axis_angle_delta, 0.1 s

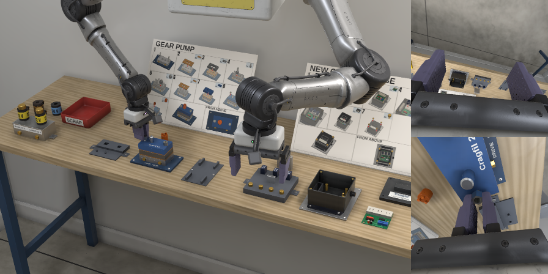R 11 -312 90, 0 0 -100, 95 -31 0, 12. L 585 258 414, 0 0 -100, 0 -100 0, 94. Base. Camera 1737 584 1206, -80 -31 -51, -34 94 -4

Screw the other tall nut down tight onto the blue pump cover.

right position: -0.6 0.3 0.0; rotation: 0.00 0.00 -1.00 27.5; gripper: 0.0
left position: 0.0 0.0 0.0
base: 0.0 0.0 0.0
